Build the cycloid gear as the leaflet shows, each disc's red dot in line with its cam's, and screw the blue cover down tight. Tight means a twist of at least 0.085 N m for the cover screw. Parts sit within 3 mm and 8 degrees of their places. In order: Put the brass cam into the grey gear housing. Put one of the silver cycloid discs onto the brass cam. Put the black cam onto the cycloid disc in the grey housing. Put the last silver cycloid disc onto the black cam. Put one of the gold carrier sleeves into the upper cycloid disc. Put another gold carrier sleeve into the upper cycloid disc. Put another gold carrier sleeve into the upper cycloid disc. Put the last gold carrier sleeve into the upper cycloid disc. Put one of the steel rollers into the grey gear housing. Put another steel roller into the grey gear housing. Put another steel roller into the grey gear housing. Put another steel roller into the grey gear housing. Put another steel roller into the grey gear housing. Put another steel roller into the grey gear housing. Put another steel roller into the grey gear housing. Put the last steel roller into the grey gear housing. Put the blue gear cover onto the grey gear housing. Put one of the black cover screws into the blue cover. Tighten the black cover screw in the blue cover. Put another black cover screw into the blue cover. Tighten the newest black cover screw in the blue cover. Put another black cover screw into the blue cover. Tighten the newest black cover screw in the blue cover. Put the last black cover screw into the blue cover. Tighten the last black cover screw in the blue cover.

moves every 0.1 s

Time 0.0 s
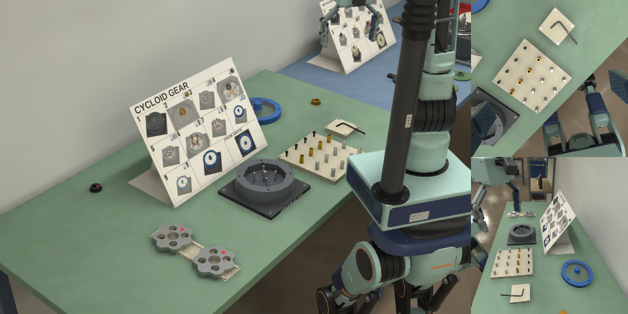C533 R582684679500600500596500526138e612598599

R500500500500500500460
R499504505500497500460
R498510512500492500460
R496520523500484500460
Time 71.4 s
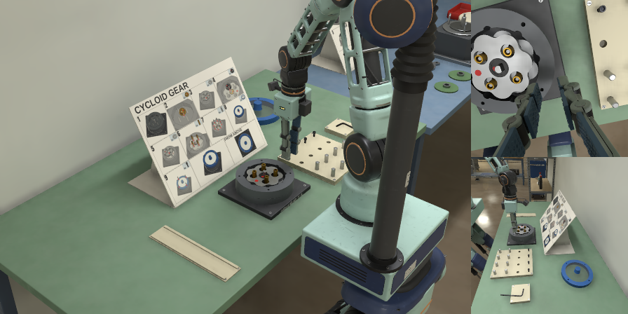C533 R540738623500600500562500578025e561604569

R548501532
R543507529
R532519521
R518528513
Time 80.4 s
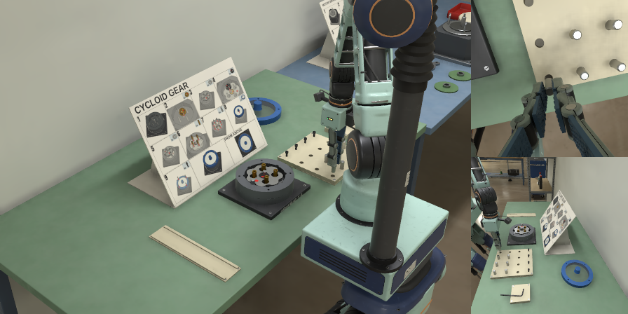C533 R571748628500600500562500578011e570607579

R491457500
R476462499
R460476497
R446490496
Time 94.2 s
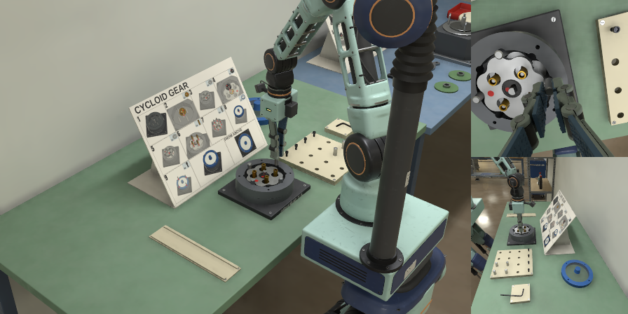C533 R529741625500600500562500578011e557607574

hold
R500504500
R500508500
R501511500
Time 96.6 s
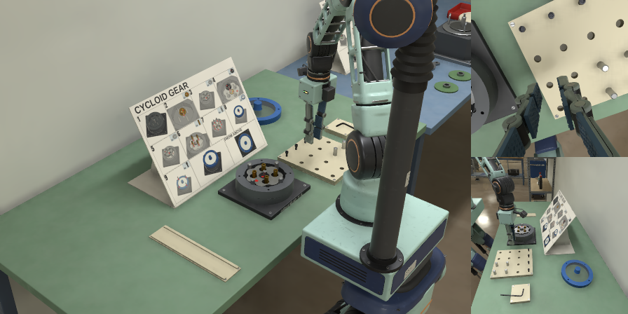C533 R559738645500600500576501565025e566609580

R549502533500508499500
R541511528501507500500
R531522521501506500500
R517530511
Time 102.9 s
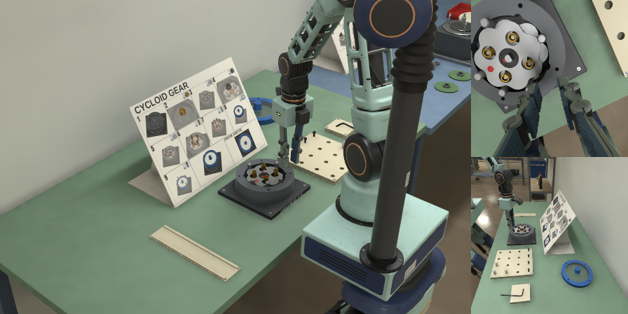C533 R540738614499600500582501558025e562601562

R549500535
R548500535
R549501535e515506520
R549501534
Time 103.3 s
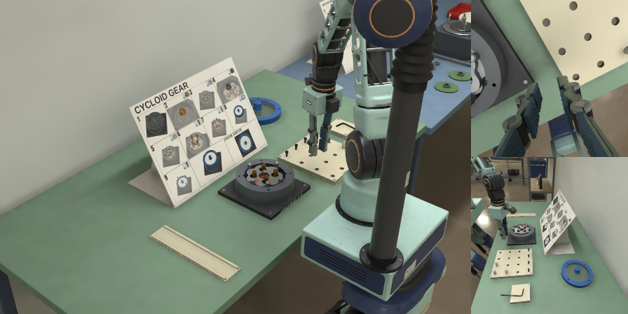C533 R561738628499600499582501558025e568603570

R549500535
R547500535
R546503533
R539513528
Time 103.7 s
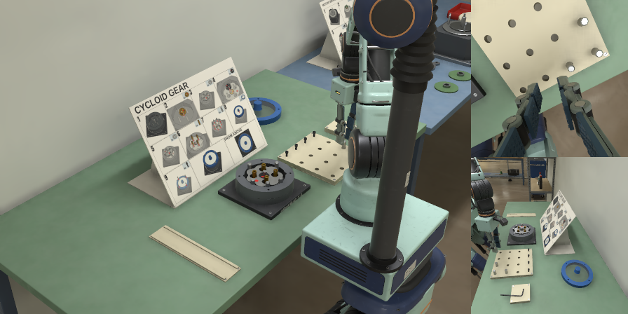C533 R581739643499600499582501558025e575608580

R528523520
R515530511
R504532503
R499528500
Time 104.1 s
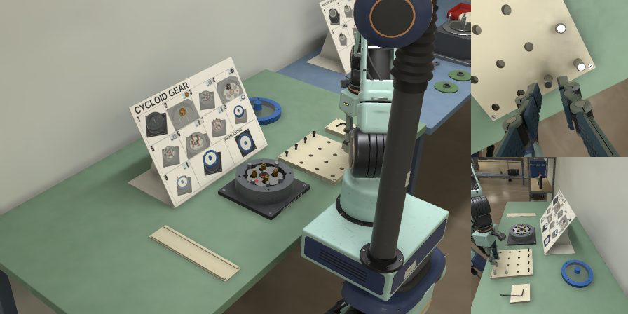C533 R587752647500600499582501558025e578615591

R498519499
R499510499
hold
hold
R500500500
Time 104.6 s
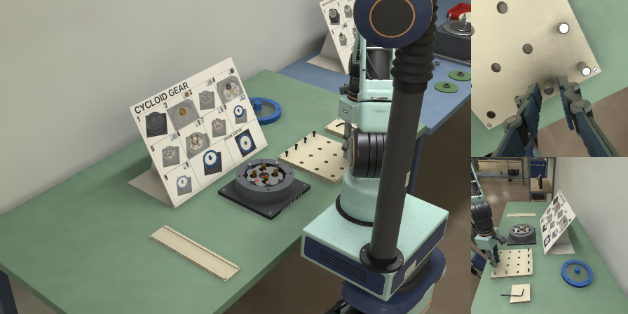C533 R587756647500600500582500558025e578617594

hold
hold
R500500500500500500475
hold
hold
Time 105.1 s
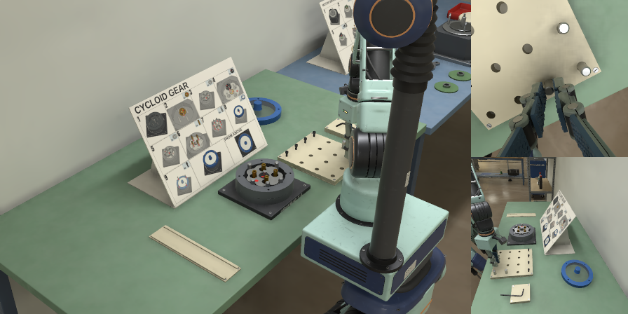C533 R587756647500600500582500558012e578617594

hold
hold
hold
R500498500
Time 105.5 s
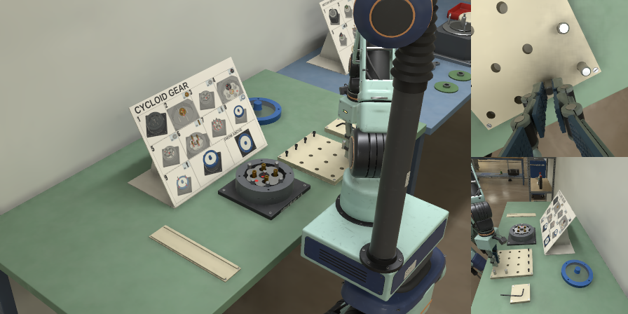C533 R587756647500600500582500558011e578617594

R500491500
R500482500
R500469500
R498458500
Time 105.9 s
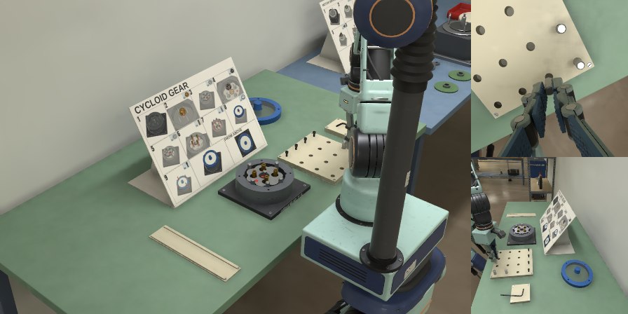C533 R587746647500600500581500558011e578613589

R488459497
R474466493
R458481488
R448494485
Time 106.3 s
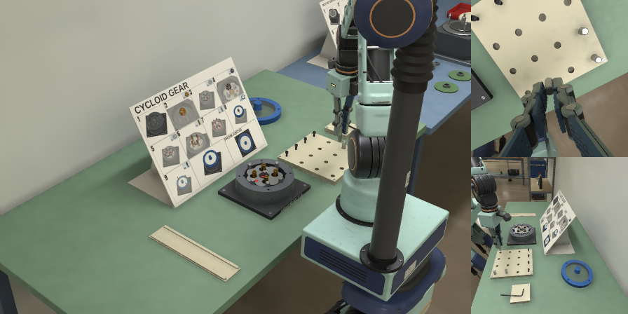C533 R573734643500600500582500558011e573607578

R442500483
R441500483
R442500483
R443500484
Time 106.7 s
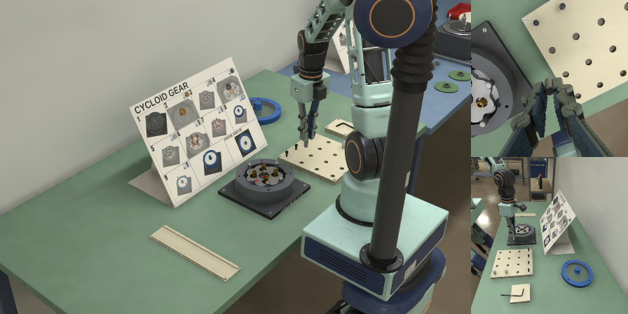C533 R548734636501600500582499558011e565605574

R442500484
R442501483
R447506485
R456512487
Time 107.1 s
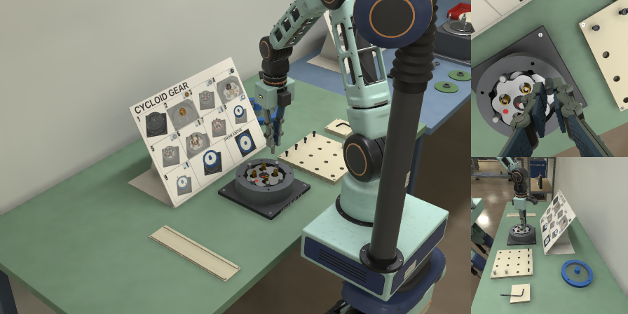C533 R524736629501600500582499558011e556606573

R473516492
R489516497
R498510500
hold
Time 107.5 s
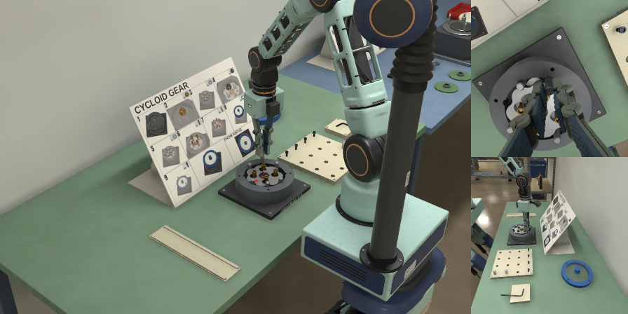C533 R519741628500600500582500558011e551609576

R501500500
hold
hold
hold
R500503500
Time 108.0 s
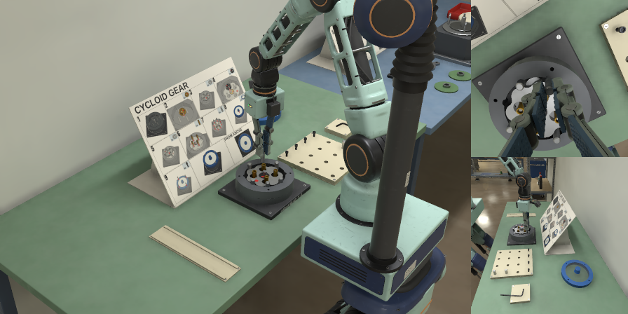C533 R519741628500600500582500558011e552609576

R500507499
R500512499
R500514500
R500513500
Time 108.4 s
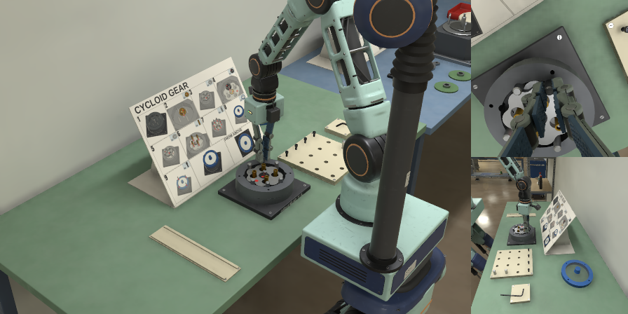C533 R519746628500600500582500558011e550611578

R500510500
hold
R500502500
hold
hold
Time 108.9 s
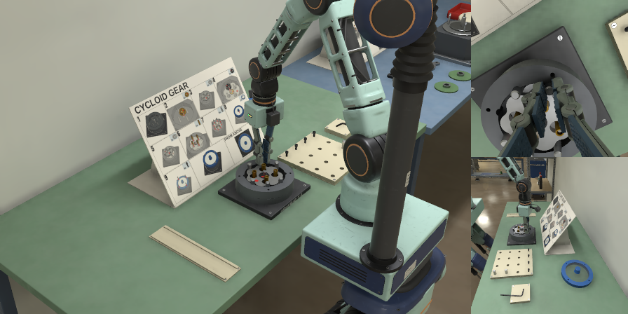C533 R519748628500600500582500558011e549612580

R500500500500500500514
hold
hold
hold
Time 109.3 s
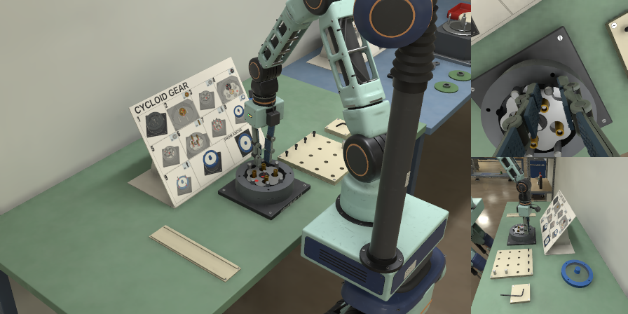C533 R519748628500600500582500558025e549612580

R500494500
R501484500
R510477506500498500500
R525477515500494500500
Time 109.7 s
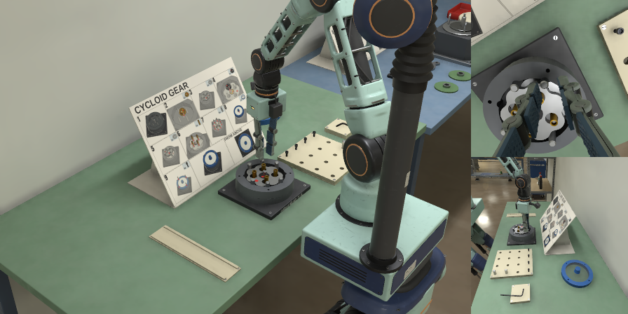C533 R522741629500600500580500560025e552610577

R540484524500491500500
R549494529500489500500
R553499532499488500500
R554501532499487500500
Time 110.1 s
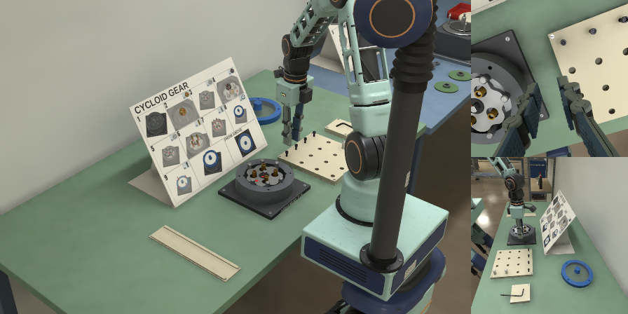C533 R544738642500600499569501573025e562609580

R556501533500487499500
R555500532501487499500
R555500532501487499500
R554500532501487500500
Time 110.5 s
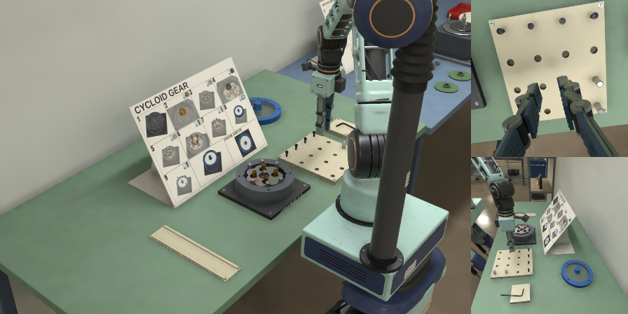C533 R568738656500600500553500585025e572613588

R550505529500489500500
R544514525500490499500
R529525517501493499500
R513532508
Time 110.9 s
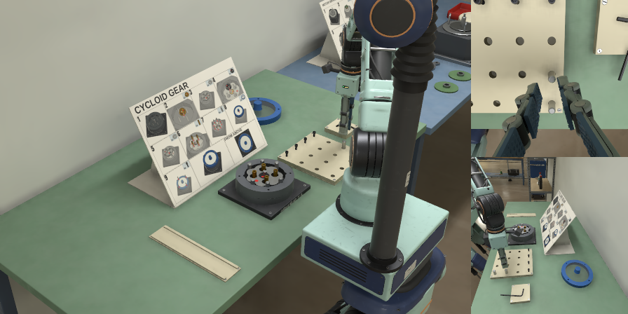C533 R584746665500600499542501591025e581620597

R503531502501499500500
R499526500
R499517500
R499509499
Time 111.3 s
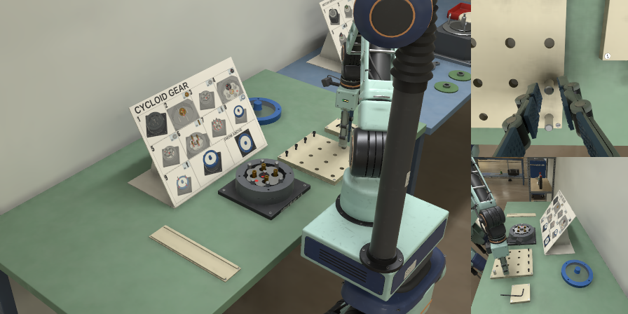C533 R584756665500600500541500591025e582625602

hold
R500500500
hold
hold
R500500500500500500475
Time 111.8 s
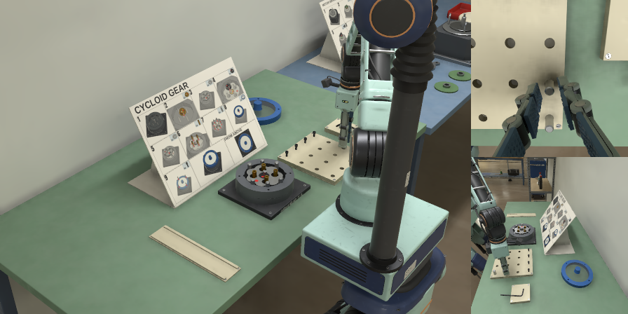C533 R584756665500600500541500591024e582625602

hold
hold
hold
hold
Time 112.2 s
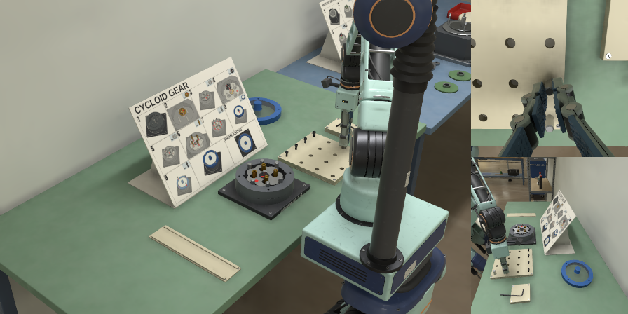C533 R584756665500600500541500591011e582625602

hold
R500494500
R500485500
R500472500
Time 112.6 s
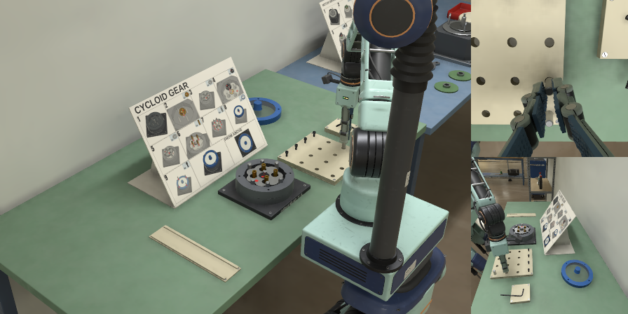C533 R584752665500600500541500591011e582624601

R500458500
R491455495
R476464484
R461479474
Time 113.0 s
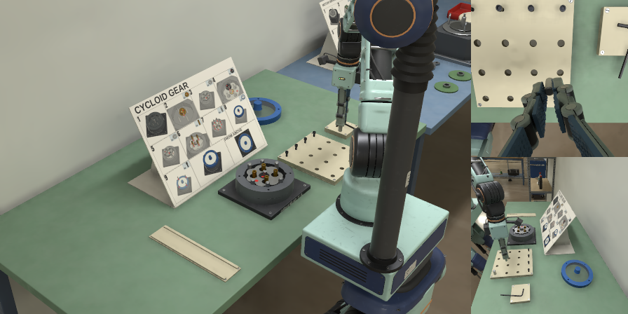C533 R577735661500600501542499591011e579615591

R453491468
R447498464
R446500463
R446500463
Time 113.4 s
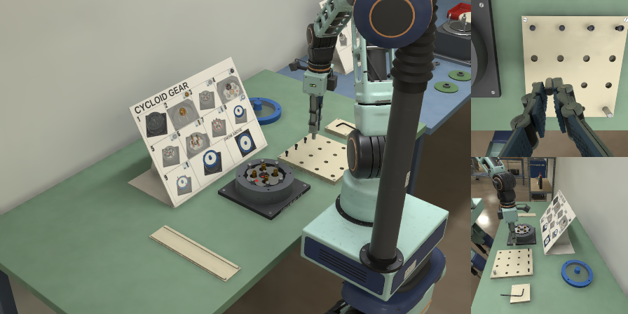C533 R555734646500600501542499591011e570609581

R446500463
R447500464
R446500463
R447499463
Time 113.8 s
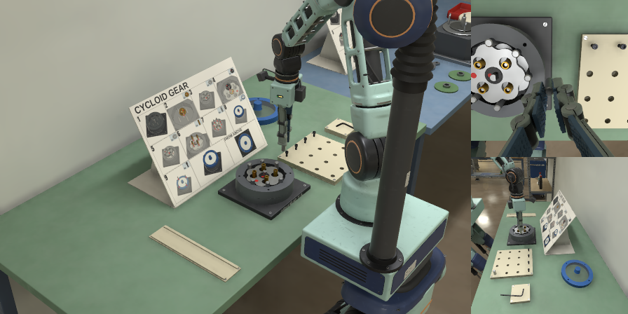C533 R531734630500600500542500591011e563605573

R446499463e486498490
R448503465
R453508468
R464514475
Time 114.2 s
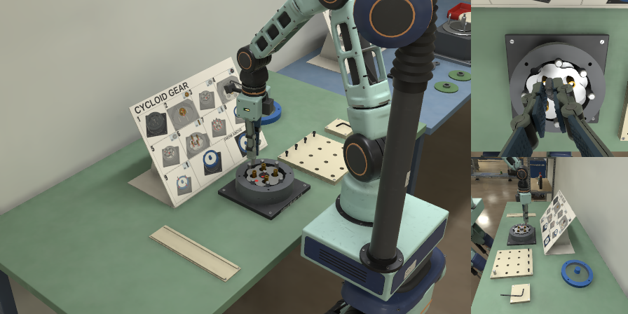C533 R510736615501600500541499591011e555606570

R481518487
R494516496
hold
R500501500
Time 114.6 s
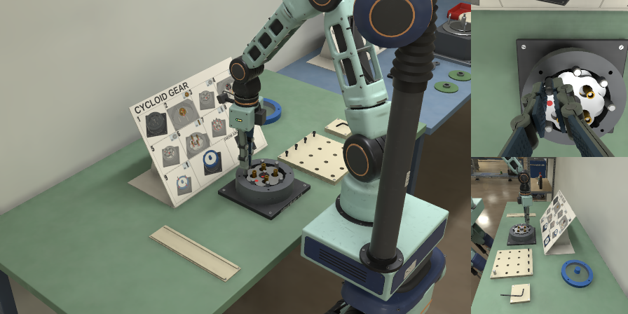C533 R507741613500600500542500591011e551608573

hold
hold
R500503500
R500507499
